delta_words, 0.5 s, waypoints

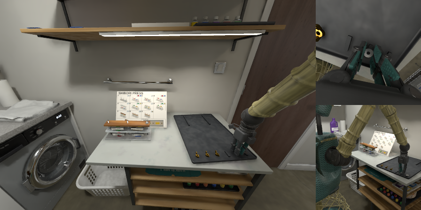R 467 504 448, 0 100 1, 98 -1 19, 21. Base. Camera 539, 0 43 90, 100 0 0

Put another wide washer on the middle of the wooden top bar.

R left 92 up 63 away 24 tipaway 0 close 2
